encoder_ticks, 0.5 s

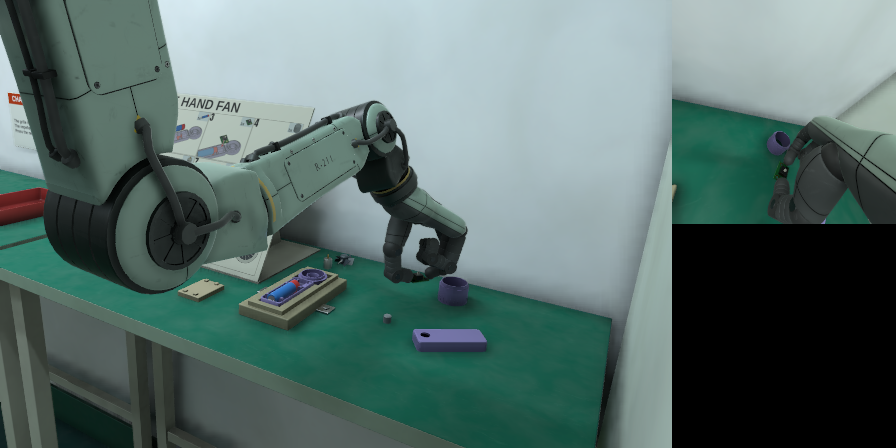R joints -1 5 98 -20 -71 34, 608 -45 50, 1 0 -100, 85 -53 1, 12, tips 23 34 128, 24 78 130, 8 54 76, -13 51 68. Torso joints 751. Camera -90 -336 368, 80 52 -30, 55 -83 5
2040,2101,3158,1815,1243,2438,12,23,34,128,24,78,130,8,54,76,-13,51,68,751

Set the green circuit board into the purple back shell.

1869,2118,3149,1657,1040,2797,0,23,38,127,24,73,128,8,54,76,-13,51,68,751
